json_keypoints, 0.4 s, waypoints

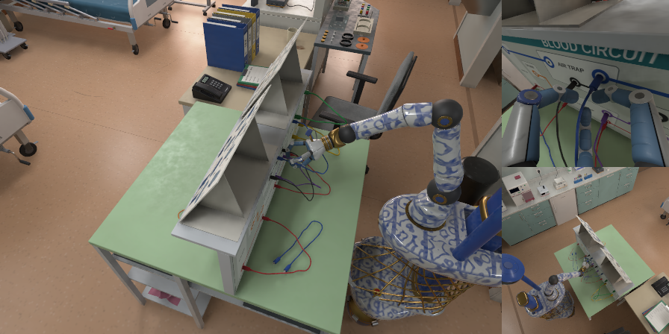R 653 80 268, 78 51 -37, 24 -78 -58, 22, tips 0 -19 132, 16 10 133, -17 10 132. Base. Camera 518 918 1185, 22 -62 -75, -94 -33 0
{"arm": {"points": [560.2, 18.7, 311.8, 648.4, 96.7, 280.4, 658.5, 63.8, 255.6], "thumb": [0.0, -19.4, 132.5], "index": [16.3, 9.6, 132.6], "middle": [-16.6, 9.9, 132.4]}, "base": [0.0, 0.0, 0.000]}

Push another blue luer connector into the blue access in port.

{"arm": {"points": [549.4, 19.4, 311.4, 637.4, 97.4, 279.8, 647.5, 64.6, 255.1], "thumb": [0.0, -19.3, 132.8], "index": [16.6, 9.5, 132.9], "middle": [-16.9, 10.0, 132.3]}, "base": [0.2, 0.0, 0.000]}
